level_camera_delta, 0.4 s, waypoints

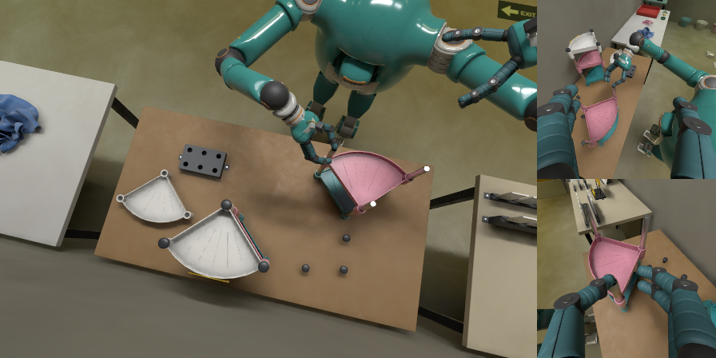R 167 837 264, 67 60 -44, -55 0 -84, 31, tips 0 -25 146, 12 23 147, -12 23 146. L 390 572 362, -81 58 -8, -10 0 99, 126, tips 0 75 145, 12 -74 147, -12 -74 147. Base. Camera 1208, -1 98 22, 100 1 0

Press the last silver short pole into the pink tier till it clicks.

R513503519498500501499t500501500i500500500m500500500 L501499501500500500500 B500500500
